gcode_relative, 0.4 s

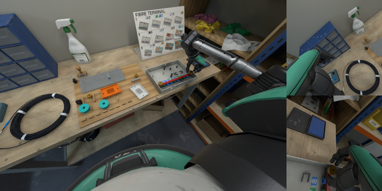R 460 -473 957, 0 1 -100, -21 -98 -1, 34, tips 14 22 124, 24 71 125, 6 72 125, -10 42 60, -22 40 54. L 361 378 1301, 0 -1 -100, -99 -16 0, 96, tips 15 12 123, 21 -106 124, 4 -106 125, -13 -107 122, -28 -104 102. Base. Head -18 52. Camera 95 -23 1364, 54 -19 -82, -30 -95 2

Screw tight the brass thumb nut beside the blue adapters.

T1 G91 G1 X-0.6 Y0.4 Z0.7 A0.0 B0.0 C6.2 S34.0
T1 M100 (ring) 0.1 0.1 3.9
T1 M100 (little) -0.3 -0.8 4.1
